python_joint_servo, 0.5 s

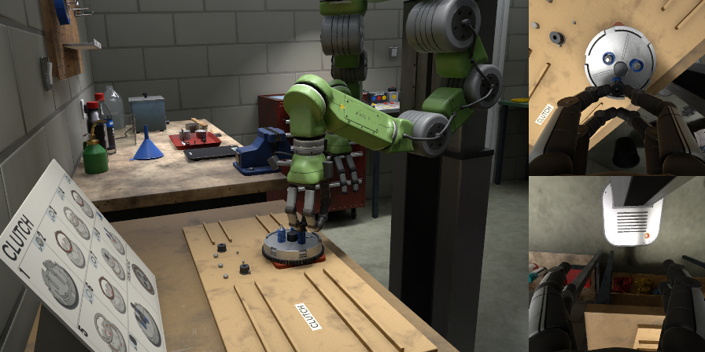R joints -48 -57 28 143 118 150 77, 149 -120 56, 0 0 -100, 0 100 0, 126, tips 18 -74 147, 18 74 147, -18 74 147, -18 -74 147. L joints 4 -36 82 70 65 -153 97, 417 220 92, 0 0 -100, -81 -58 0, 14, tips 19 15 146, 18 -15 147, -18 -6 144, -18 7 144. Torso joints 730. Base. Camera 820 993 430, -36 -90 -26, -92 38 -4
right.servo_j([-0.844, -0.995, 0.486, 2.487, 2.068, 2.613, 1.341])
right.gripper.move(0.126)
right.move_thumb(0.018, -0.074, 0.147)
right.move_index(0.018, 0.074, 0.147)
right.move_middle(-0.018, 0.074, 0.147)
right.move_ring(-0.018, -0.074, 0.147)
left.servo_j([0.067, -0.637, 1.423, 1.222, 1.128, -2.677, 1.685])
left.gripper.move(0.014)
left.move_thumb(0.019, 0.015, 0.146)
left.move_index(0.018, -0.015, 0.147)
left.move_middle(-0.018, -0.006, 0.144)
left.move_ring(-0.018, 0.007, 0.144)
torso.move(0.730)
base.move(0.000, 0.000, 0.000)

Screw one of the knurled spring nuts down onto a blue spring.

right.servo_j([-0.844, -0.989, 0.477, 2.492, 2.065, 2.616, 1.338])
left.servo_j([0.065, -0.546, 1.408, 1.135, 1.115, -2.658, 0.494])
left.gripper.move(0.000)
left.move_thumb(0.018, 0.005, 0.143)
left.move_index(0.018, -0.002, 0.142)
left.move_middle(-0.018, 0.001, 0.141)
left.move_ring(-0.018, 0.001, 0.141)
